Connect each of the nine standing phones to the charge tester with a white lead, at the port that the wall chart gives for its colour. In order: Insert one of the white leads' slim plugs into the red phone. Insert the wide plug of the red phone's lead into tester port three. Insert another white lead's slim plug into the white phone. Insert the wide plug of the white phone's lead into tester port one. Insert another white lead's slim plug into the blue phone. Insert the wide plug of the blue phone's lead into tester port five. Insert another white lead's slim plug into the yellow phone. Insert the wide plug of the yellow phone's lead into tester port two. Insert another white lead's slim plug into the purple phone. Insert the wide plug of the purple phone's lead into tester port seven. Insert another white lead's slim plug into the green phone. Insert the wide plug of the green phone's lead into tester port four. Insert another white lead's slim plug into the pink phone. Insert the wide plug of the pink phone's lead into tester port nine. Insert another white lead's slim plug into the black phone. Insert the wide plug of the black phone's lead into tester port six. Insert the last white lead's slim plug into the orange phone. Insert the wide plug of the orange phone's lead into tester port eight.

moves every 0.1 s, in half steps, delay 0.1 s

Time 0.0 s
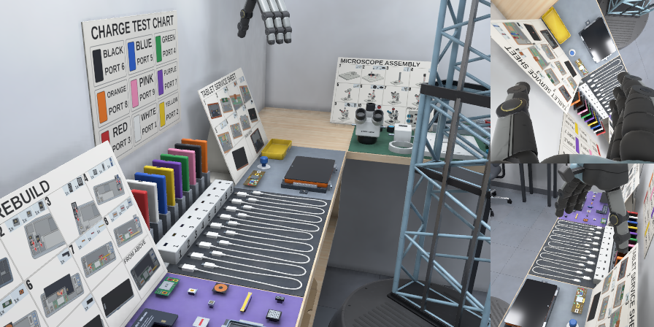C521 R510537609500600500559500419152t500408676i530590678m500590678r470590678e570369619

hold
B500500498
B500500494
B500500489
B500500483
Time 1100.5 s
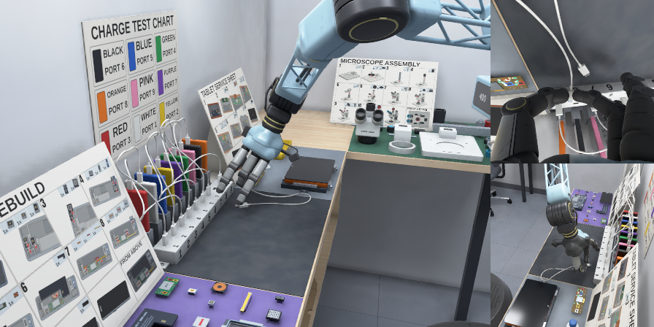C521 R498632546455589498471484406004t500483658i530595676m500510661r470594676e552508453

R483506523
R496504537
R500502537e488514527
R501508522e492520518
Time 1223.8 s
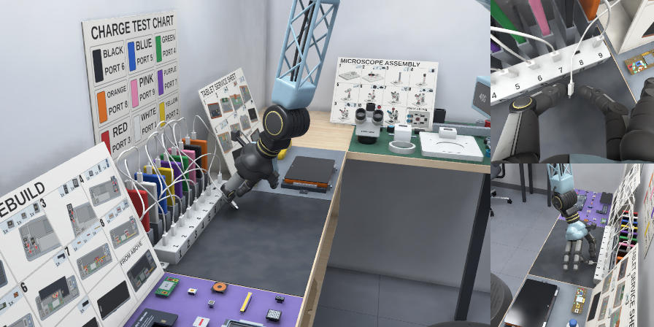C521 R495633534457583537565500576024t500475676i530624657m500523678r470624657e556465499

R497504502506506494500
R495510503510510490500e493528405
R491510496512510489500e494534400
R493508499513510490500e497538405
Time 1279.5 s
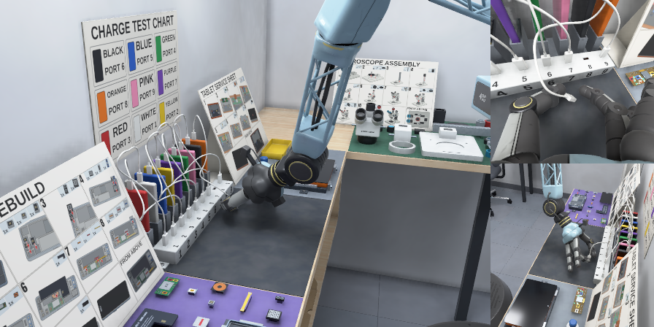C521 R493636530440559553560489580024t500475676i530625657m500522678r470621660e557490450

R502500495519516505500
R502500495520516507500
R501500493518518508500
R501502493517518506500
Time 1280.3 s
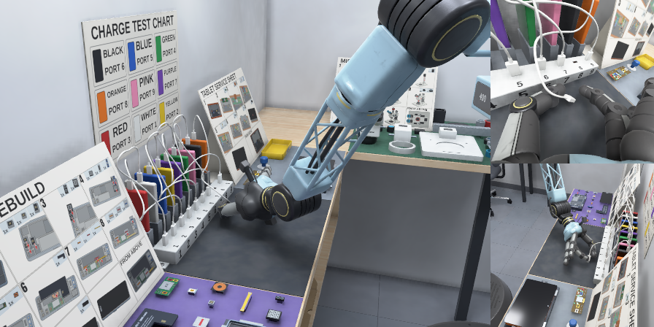C521 R494636528452538579578478559024t500475676i530625657m500522678r470621660e567513425

hold
hold
hold
hold
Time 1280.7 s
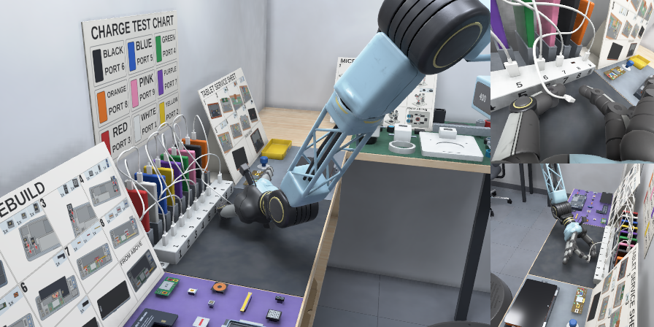C521 R494636528453536581580478556024t500475676i530625657m500522678r470621660e568514424

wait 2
R500498504495492498500
R501498506489482497500
R507496508486480496500e524504470
R507496508488480495500e503486498
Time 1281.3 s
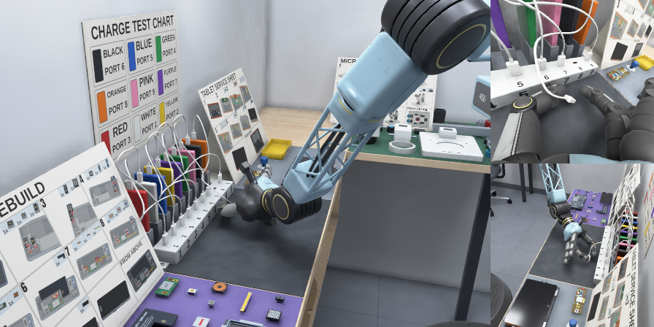C521 R494636528449539576576479562024t500475676i530625657m500522678r470621660e569514423

R507496508488480495500e471448546
R503498510486480496500e448424587
R502500508485478497500
R503498505485476497500r500505496
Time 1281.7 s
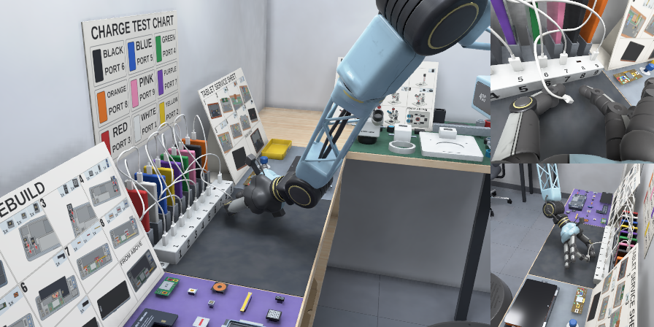C521 R495636530440547565565483574024t500475676i530625657m500522678r470621660e565506429

R504498507484476495500
R502498508484478495500
R502498508485478497500r500501499
R502496508485476497500
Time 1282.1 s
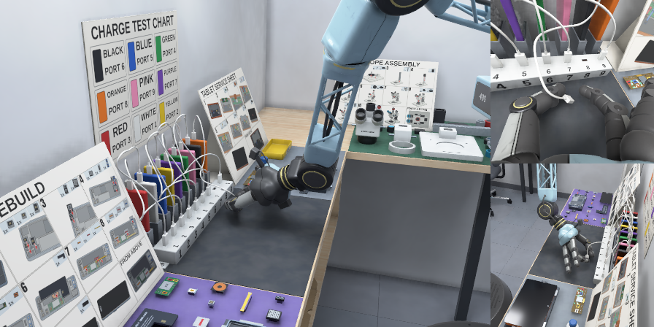C521 R495635531432555549552490585024t500475676i530625657m500522678r470625657e558494447

R502496508485476497500
R500496509485476497500
R500498504489482497500
Re495490528
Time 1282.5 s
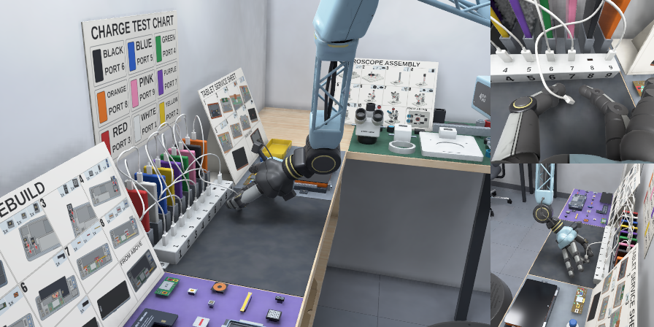C521 R496635532427561531537498593024t500475676i530625657m500522678r470625657e552487465

hold
hold
hold
hold
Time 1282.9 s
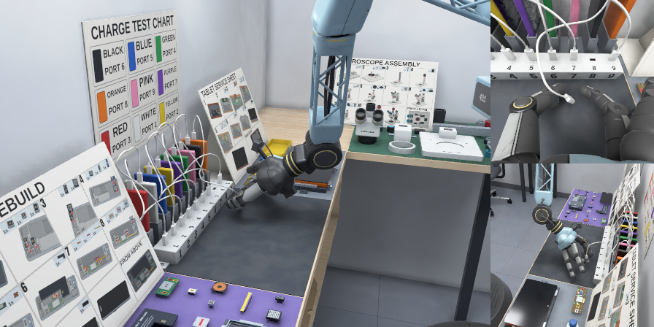C521 R496635532426562527534499594024t500475676i530625657m500522678r470625657e552486468

hold
R500500491t500498500m500502500
R498500480t500495500m500505500
R496500472
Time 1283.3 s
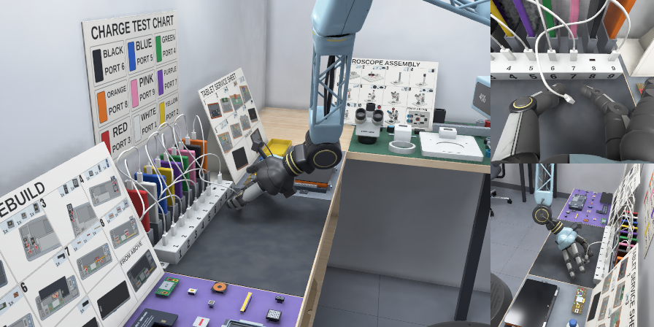C521 R496635531426562527534499594024t500475676i530625657m500523678r470625657e552486468

R496500472
R502500471e509500474
R509500467e510500469
R514500464e512498468
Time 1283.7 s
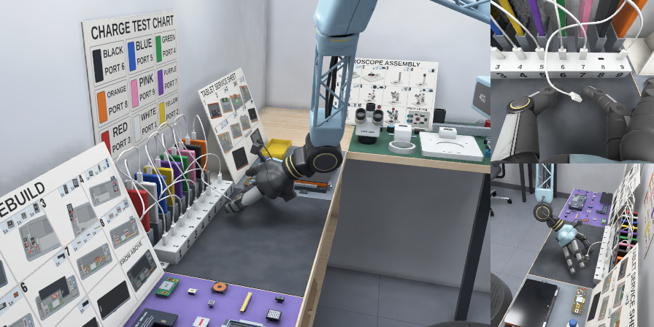C521 R495635525426562527534500594033t500471676i530625657m500527678r470625657e554485464

R515498466e513496470
R522494474e512492477
R531490482e512490480
R536488487
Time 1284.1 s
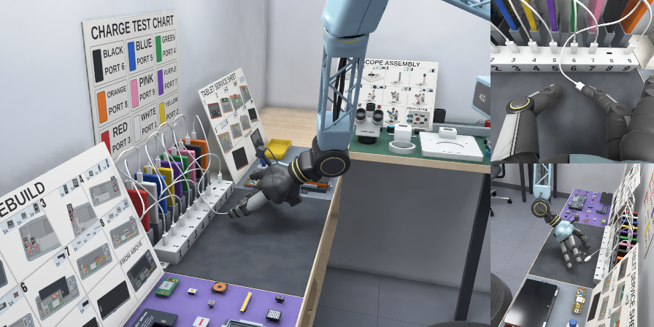C521 R499635518426562527534499594034t500470676i530625657m500527678r470625657e556484457

R534488488
R525484495
R515480506
R511478512
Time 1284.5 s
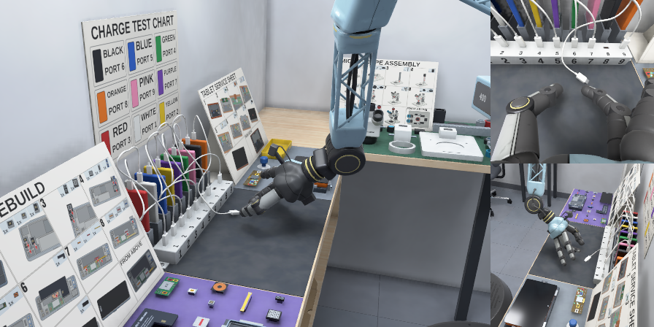C521 R506632516426562527534499594034t500470676i530625657m500527678r470625657e558482455

R511480512
R507488505
R504496502
R500500500
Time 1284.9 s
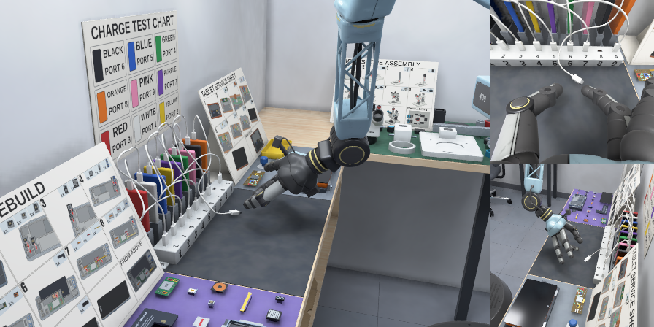C521 R508628518426562527534499594034t500470676i530625657m500527678r470625657e559478457

hold
hold
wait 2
R478492498501502497500t500504500m500497500e508490493
R458484494502502495500t500506500m500495500e515478489
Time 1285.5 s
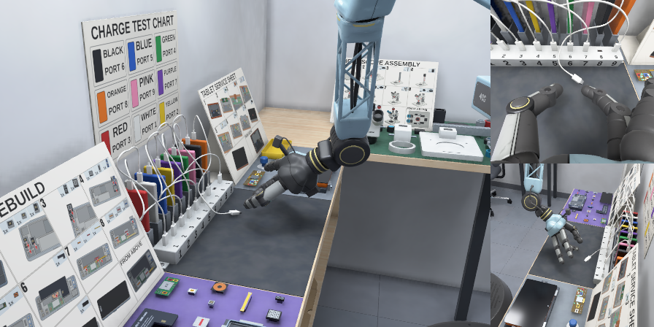C521 R508628518426562527534499594034t500470676i530625657m500527678r470625657e559478457

R448480493503502494500
R448480493503502494500t500506500m500495500
R448478493503502494500t500502500m500499500
R449480492503504494500t500507498i500497503m500491497r500497502
